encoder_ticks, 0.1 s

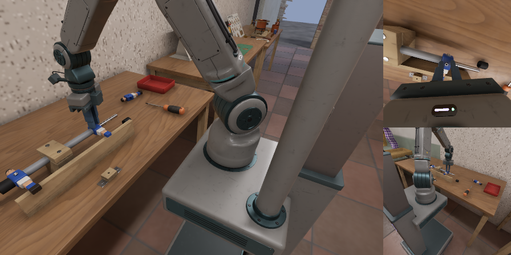R joints -42 28 -32 114 21 44 156, 497 122 95, 1 0 -100, 37 -93 0, 17. Torso joints 493. Base. Camera -30 470 490, 35 -73 -59, -89 -45 3
1571,2363,1679,3343,2288,2546,3818,17,493,0,0,2048

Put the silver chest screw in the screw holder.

1543,2371,1645,3344,2307,2550,3931,17,493,0,0,2048
